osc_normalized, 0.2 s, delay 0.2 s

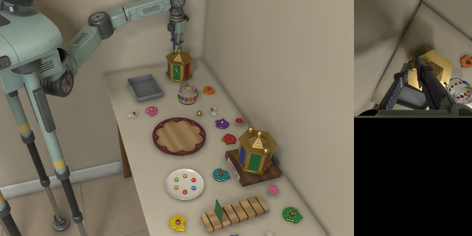R 877 -1 915, 0 0 -100, 6 -100 0, 19. Base. Camera -213 -1068 1775, 54 52 -66, 70 -71 2

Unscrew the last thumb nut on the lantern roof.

[0.003, -0.003, 0.000, 0.000, 0.005, 0.723, 0.84, 0.000, -0.001, -0.002]
